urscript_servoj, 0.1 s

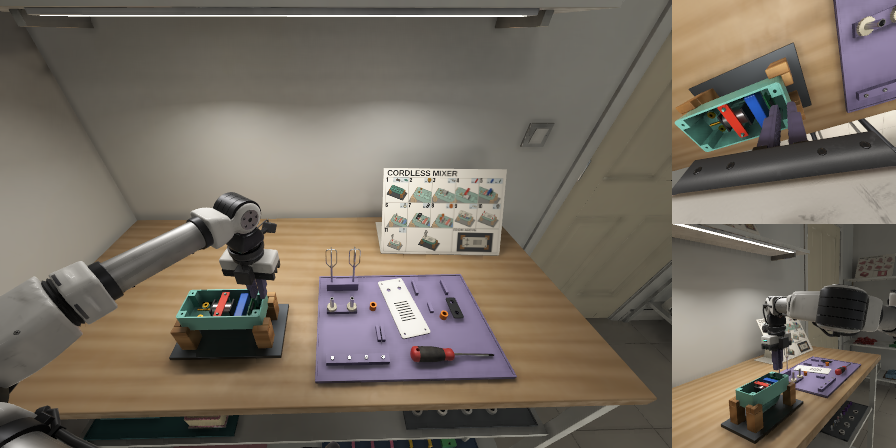R joints -67 101 87 116 79 89 -29, 670 64 151, 0 1 -100, -35 -94 -1, 11. Torso joints 680. Base. Camera 254 -21 637, 78 -19 -60, -24 -97 0
servoj([-1.1726, 1.7584, 1.5160, 2.0300, 1.3801, 1.5448, -0.5012])
rq_move(230)
set_torso([0.680])
set_base([0.000, 0.000, 0.0000])

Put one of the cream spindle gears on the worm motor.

servoj([-1.0814, 1.7368, 1.5217, 2.0414, 1.3999, 1.5443, -0.2948])
rq_move(205)
